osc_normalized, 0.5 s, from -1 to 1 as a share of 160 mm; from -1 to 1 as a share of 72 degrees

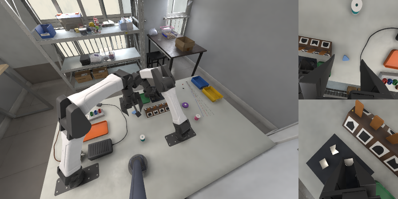R 401 -303 17, -28 -40 -88, -82 57 0, 24. L 259 -61 117, 3 -6 -100, 4 100 -6, 75. Camera -88 -28 641, 60 -23 -76, -36 -93 0

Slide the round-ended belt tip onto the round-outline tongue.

[-0.143, 0.042, 0.327, 0.043, -0.284, -0.115, 0.62, 0.000, 0.000, 0.000, 0.000, 0.000, 0.000, -1.00]
